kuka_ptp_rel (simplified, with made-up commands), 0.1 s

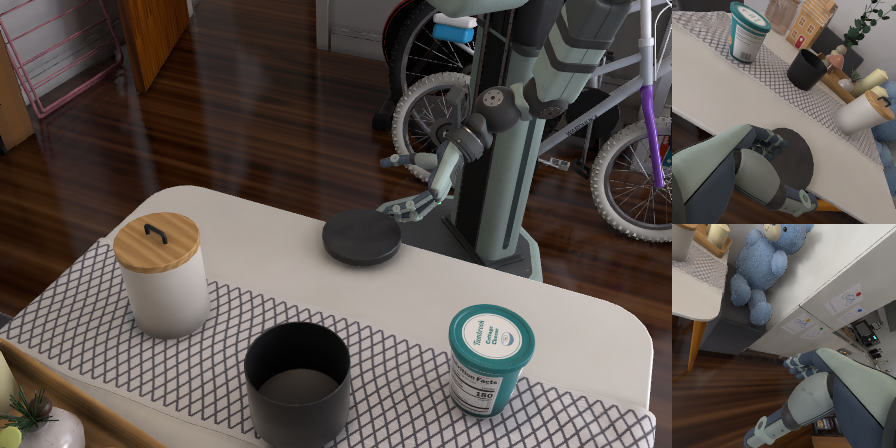R joints 136 20 68 110 69 -1 -2, 498 -69 267, 0 0 -100, 100 0 0, 81, tips 13 -10 103, 18 89 104, 3 90 105, -11 90 102. L joints 150 66 -50 134 -57 35 11, 384 404 85, 86 -43 -29, -23 -82 53, 66, tips 13 0 105, 17 -79 105, 3 -79 105, -11 -79 102. Torso joints 661. Camera 755 1129 683, -28 -72 -64, -93 36 0

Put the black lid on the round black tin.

L: PTP_REL {A1 0.01, A2 2.45, A3 -0.89, A4 1.58, A5 -2.74, A6 0.75, A7 -1.00}
L: GRIP(65.8)
